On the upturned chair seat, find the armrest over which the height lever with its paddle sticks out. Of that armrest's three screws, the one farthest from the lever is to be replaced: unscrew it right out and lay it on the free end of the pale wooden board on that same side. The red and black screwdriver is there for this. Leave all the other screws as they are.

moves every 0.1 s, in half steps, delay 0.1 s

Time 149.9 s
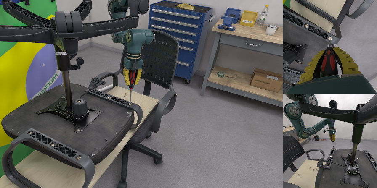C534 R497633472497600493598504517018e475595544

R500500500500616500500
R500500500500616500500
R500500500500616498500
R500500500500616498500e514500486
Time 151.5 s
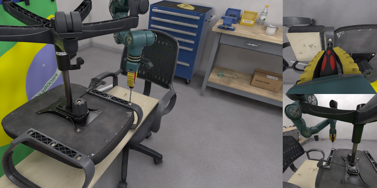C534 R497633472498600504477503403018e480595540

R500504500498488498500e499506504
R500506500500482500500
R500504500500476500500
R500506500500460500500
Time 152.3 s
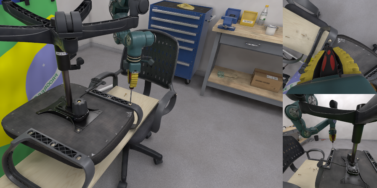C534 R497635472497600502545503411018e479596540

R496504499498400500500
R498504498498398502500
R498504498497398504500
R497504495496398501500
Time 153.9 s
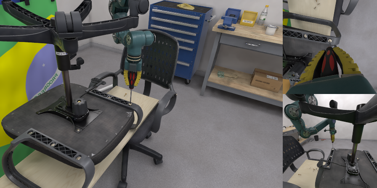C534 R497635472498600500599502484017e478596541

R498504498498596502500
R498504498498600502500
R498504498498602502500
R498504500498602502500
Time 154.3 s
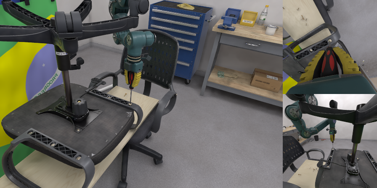C534 R497635472497600502569503428017e479596541

R498504500498604502500
R500504500500604502500
R500504500500602502500
R500504500500600500500
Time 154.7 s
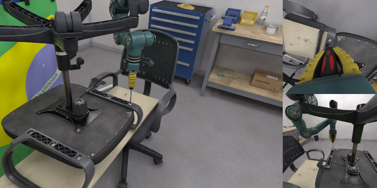C534 R497635472498600503490503401017e479597540

R500504500500592500500
R502504500500578500500
R502504502500548500500
R502504502498518498500
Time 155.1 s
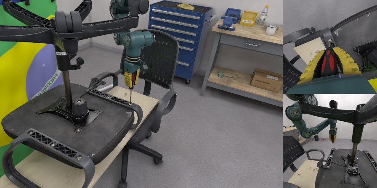C534 R497635472499600504440502420017e480597540

Re502508500
hold
hold
R502498500500492498500
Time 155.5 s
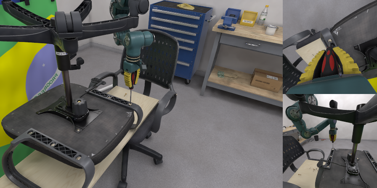C534 R497635472499600503439502421017e480597540

R502490500500476498500e502494498
R502490500500438498500
R500496498500402500500
R500500498500388500500
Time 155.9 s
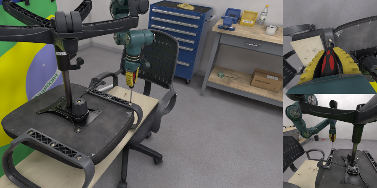C534 R497633472499600503469503405017e480596540

R500498500500386500500
R500498500500384500500
R500500500500384500500
R500500500500384500500
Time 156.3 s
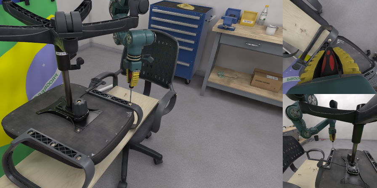C534 R497633472497600501563502422017e479597540

R500500500500384500500
R500500500500384500500
R500500500500384502500
R500500500500384502500
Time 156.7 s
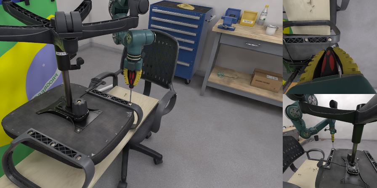C534 R497633472497600498600503499017e477596542

R500500500500384500500
R500500500500384500500
R500500500500384500500
R500500500500384500500
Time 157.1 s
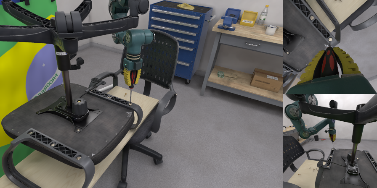C534 R497633472500600497563503577017e477596543

R500498500500384500500
R500498500500384502500
R500500500500384500500
R500500500500384500500
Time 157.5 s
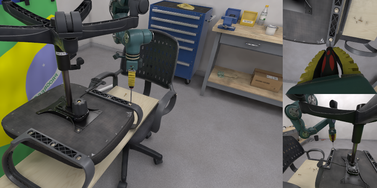C534 R497633472503600498480503598017e478596543

R500500500500384500500
R500500500500384500500
R500500500500392500500e506514489
R500498500500434500500
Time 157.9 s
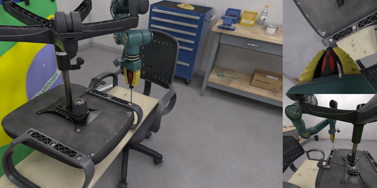C534 R497634472503600501413503549017e480598542

R500498500500476500500
hold
hold
R500508498501508504500
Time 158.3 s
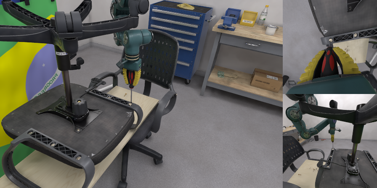C534 R497633472503600501408503539017e480598541

R500514498503522507500
R500510500501560504500
R498510502500598502500
R497510504500614500500
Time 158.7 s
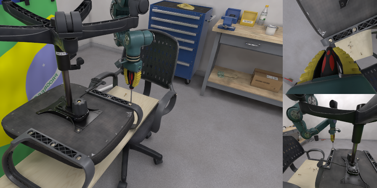C534 R497634472502600502433500574017e480599540

R498510502500618500500
R500510502500618502500
R500510502502618500500
R500510502500618500500
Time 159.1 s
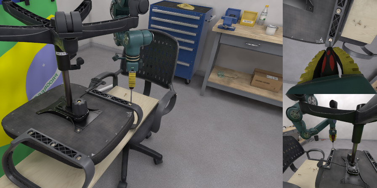C534 R497634471502600500516500599017e479599541

R497508504502618500500
R497506504502616500500
R499506504502618500500
R499506504502618500500
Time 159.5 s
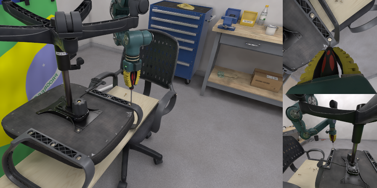C534 R497635472502600498587500550017e478598542

R500506502502618500500
R500506502502616500500
R500506502502616500500
R499506504500618500500
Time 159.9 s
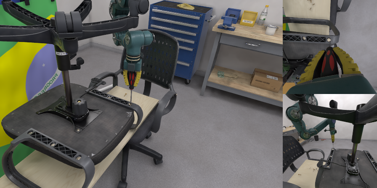C534 R497635472500600498593499464017e478599542

R497506504500618500500
R498506502500618500500
R500506502502618500500
R500506502502616500500
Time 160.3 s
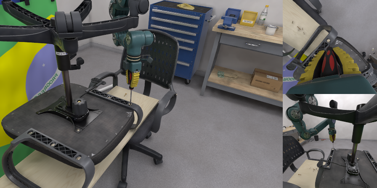C534 R497635471498600498530499405017e478599541

R499506504502616500500
R499506504502618500500
R499506506502608500500
R497498506e502494500
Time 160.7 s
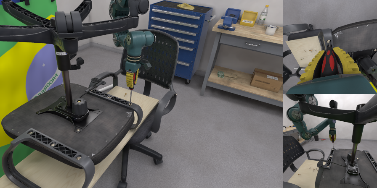C534 R497635471498600499447498415017e479599540

R497492506504498501500e502490500
R499494504504442501500
R502496498500402500500
R500498498500388500500
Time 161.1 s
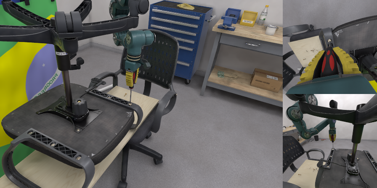C534 R497634472498600500480500402017e478598541

R500498500500386500500
R500498500500384500500
R500500500500384500500
R500500500500384500500
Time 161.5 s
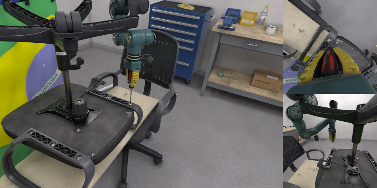C534 R497634472498600498563500422017e478598542

R500500500500384500500
R500500500500384500500
R500500500500384500500
R500498500500384500500
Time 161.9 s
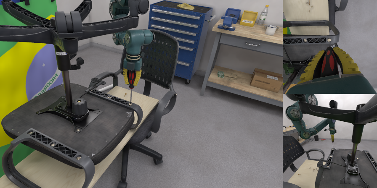C534 R497634472501600498600499499017e478598542

R500498500500384500500
R500500498500384500500
R500500500500384500500
R500500500500384502500
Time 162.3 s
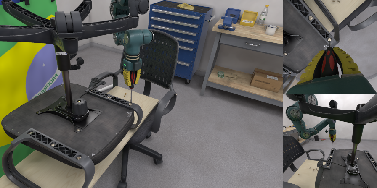C534 R497634472502600499564499577017e479598542

R500500500500384502500
R500500500500384500500
R500498500500384500500
R500498500500384500500
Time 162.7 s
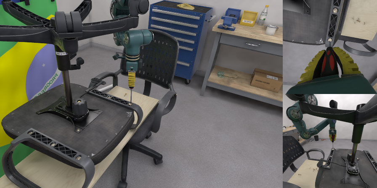C534 R497634472502600501480500598017e479598541

R500500498500384500500
R500500500500384500500
R500500500500392500500
R500500500500432500500
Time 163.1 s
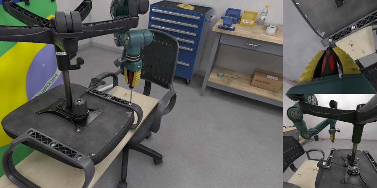C534 R497634472501600502418500557017e480599540

hold
hold
R500498500500500500500
hold
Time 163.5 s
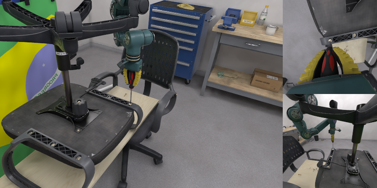C534 R497633472500600502408499539017e480598540

hold
R497504504498508500500
R497508508496522499500
R497508506496558499500
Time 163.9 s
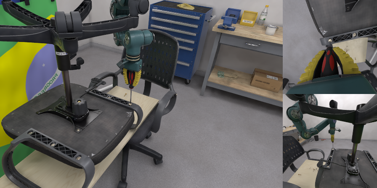C534 R497634473500600501411500546017e479598542

R500508502498596500500
R500506498502614500500
R500506500502616500500
R500506502500616500500
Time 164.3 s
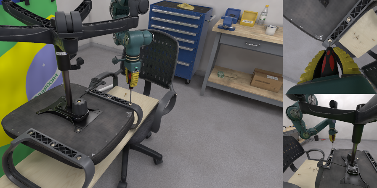C534 R497635473501600500472500596017e478598542

R500506502500616500500
R500506500500618500500
R500506500500618500500
R500506500500616500500
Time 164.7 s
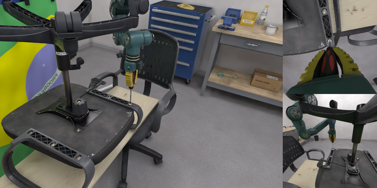C534 R497635473500600499557500582017e478598542

R500506500500616500500
R500506500500616500500
R500506500500616500500
R500506500500618500500
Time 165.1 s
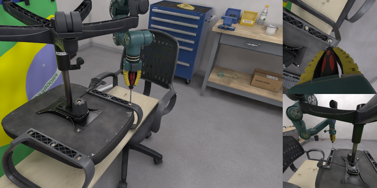C534 R497635473500600500600500508017e478598542

R500506502500618500500
R500506502500616500500
R500506502500616500500
R500506500500616500500
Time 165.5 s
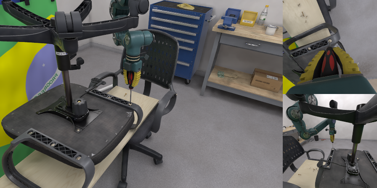C534 R497635473500600500576500435017e478598542

R500506500500616500500
R500506500500618500500
R500506502500618500500
R500506502500616500500
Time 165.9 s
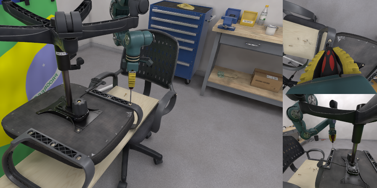C534 R497635473500600501486500401017e479599542

R500504502500606500500
R502498500500558500500
R502492500500500500500
R500490500500442500500
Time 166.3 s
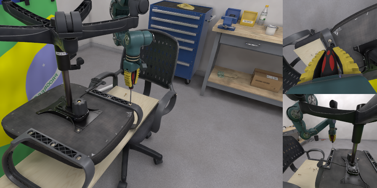C534 R497634473500600500446500416017e479599542

R500494500500402500500
R500498500500388500500
R500500500500384500500
R500500500500384500500
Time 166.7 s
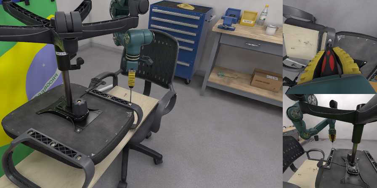C534 R497633473500600500512500401017e478599542

R500500500500384500500
R500500498500384500500
R500500498500384500500
R500500500500384500500
